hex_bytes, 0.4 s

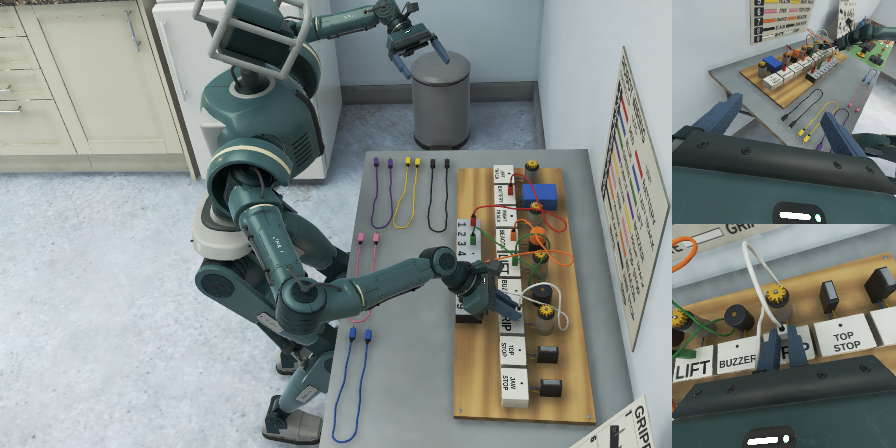R 234 1224 1028, 73 67 -9, -13 0 -99, 12. L 123 1068 1753, 43 39 -81, -88 0 -47, 110. Base. Camera 1293, -7 67 74, 99 11 0

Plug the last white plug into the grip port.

7D4802838800800800FFF800800800800800800000800800800
